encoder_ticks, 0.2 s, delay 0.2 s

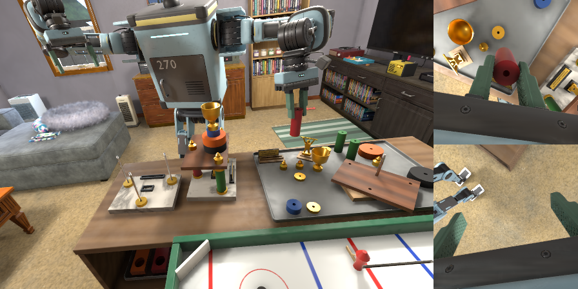R joints 110 66 -67 123 110 -98 0, 361 -266 1200, 13 22 -97, 88 -47 1, 110. L joints 108 84 -96 110 80 -83 -124, 413 499 1040, 18 11 -98, 50 -86 0, 29. Torso joints 498. Base. Camera 1020 423 1301, -82 -25 -52, -23 97 -10
3297,2802,1288,3451,3296,934,2043,110,3279,3007,959,3294,2964,1104,637,29,498,0,0,2048

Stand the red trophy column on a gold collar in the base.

3296,2802,1287,3451,3295,935,2042,110,3332,2846,928,3260,2996,1094,661,27,498,0,0,2048
